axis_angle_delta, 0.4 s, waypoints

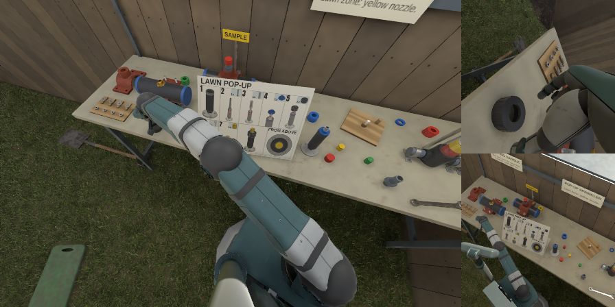R 235 779 61, 38 11 -92, -27 96 1, 53, tips 15 0 125, 15 93 125, 6 43 74. Base. Camera -4 208 658, 41 25 -88, 53 -85 0

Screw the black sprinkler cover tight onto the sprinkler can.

position: -0.1 0.1 -0.6; rotation: -0.27 -0.72 -0.64 0.1; gripper: 5.0; thumb: 0.0 0.3 0.0; index: 0.0 -0.5 0.0; middle: 0.0 0.0 0.0
base: 0.0 0.0 0.0
